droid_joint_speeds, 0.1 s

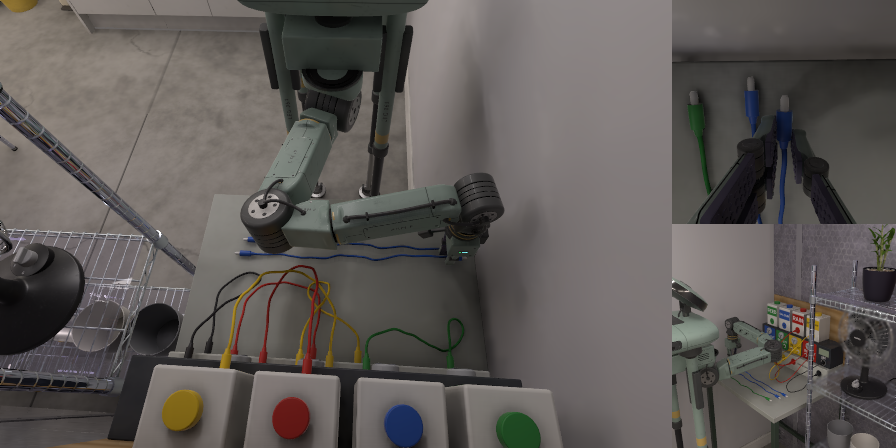R joints 20 96 -75 117 102 -96 10, 552 283 46, 0 8 -100, 100 -2 0, 12. Torso joints 572. Base. Camera 865 54 802, -45 -4 -89, -6 100 -2

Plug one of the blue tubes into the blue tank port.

[0.03, 0.25, 0.19, -0.14, 0.23, -0.09, 0.52, 1.00, -0.001, 0.000, 0.000, 0.00]
